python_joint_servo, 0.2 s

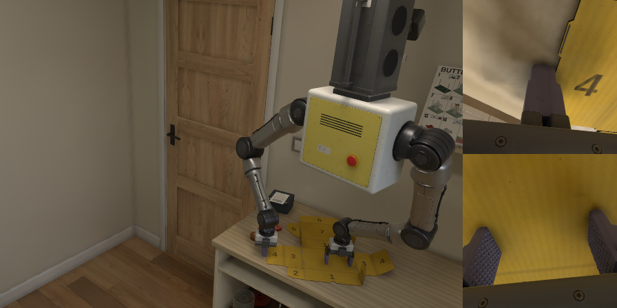R joints 22 2 -98 73 23 -69 45, 191 76 15, 0 0 -100, 71 -71 0, 89. L joints 0 54 -100 99 -12 -46 149, -24 316 12, 0 0 -100, 70 -71 0, 0. Torso joints 762. Base. Camera -1137 -660 1076, 62 69 -38, 76 -65 6
right.servo_j([0.389, 0.038, -1.712, 1.272, 0.408, -1.206, 0.787])
right.gripper.move(0.089)
left.servo_j([0.002, 0.944, -1.753, 1.723, -0.202, -0.797, 2.599])
left.gripper.move(0.000)
torso.move(0.762)
base.move(0.000, 0.000, 0.000)

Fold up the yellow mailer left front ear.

right.servo_j([0.385, 0.034, -1.714, 1.242, 0.406, -1.184, 0.780])
left.servo_j([0.011, 0.941, -1.752, 1.735, -0.187, -0.809, 2.586])
left.gripper.move(0.001)
torso.move(0.761)
